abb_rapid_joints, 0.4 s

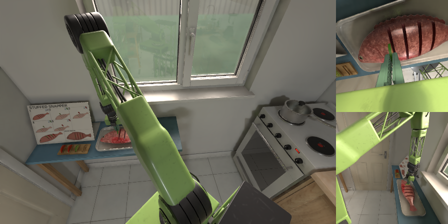R joints 7 52 118 2 10 30, 756 -90 100, 0 0 -100, -63 -78 -1, 5. Torso joints 816. Camera -1 136 942, 52 -51 -68, -71 -71 0
MoveAbsJ [7.5,51.9,117.6,1.5,10.3,30.0], vmax, fine, tool0;
g_MoveTo 5.2;
Set_torso [815.6];

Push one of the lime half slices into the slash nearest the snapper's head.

MoveAbsJ [7.7,52.4,117.6,-0.3,10.0,31.7], vmax, fine, tool0;
g_MoveTo 6.3;
